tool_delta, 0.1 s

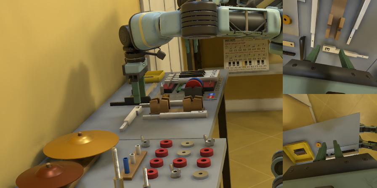R 175 365 1994, -1 100 0, 97 1 -24, 23. L -52 413 1512, -1 100 0, -24 0 -97, 62. Base. Camera 468, -3 26 97, 99 11 0

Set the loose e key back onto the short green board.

R512500498500501500500 L500500502
